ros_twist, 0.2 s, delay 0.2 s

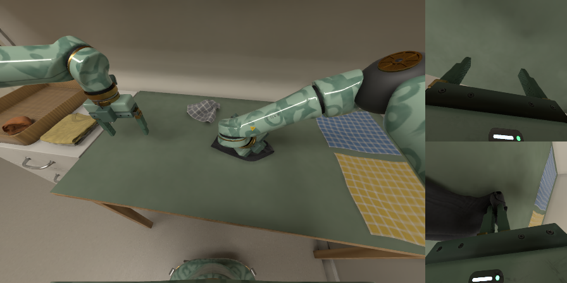R 530 -185 828, 34 -63 -70, 33 -61 72, 7. L 516 273 920, -1 -1 -100, 3 -100 1, 100. Base. Head 0 50. Camera 194 0 1253, 64 0 -77, 0 -100 0

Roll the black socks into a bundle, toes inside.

right_twist: {linear: {x: 0.001, y: -0.004, z: 0.006}, angular: {x: 0.00, y: 0.00, z: 0.00}}
right_gripper: {position: 0.020}
left_twist: {linear: {x: 0.000, y: 0.000, z: 0.000}, angular: {x: 0.00, y: 0.00, z: 0.00}}
left_gripper: {position: 0.100}
cmd_vel: {linear: {x: 0.000, y: 0.000}, angular: {z: 0.00}}
head: {pan: 0.00, tilt: 0.00}
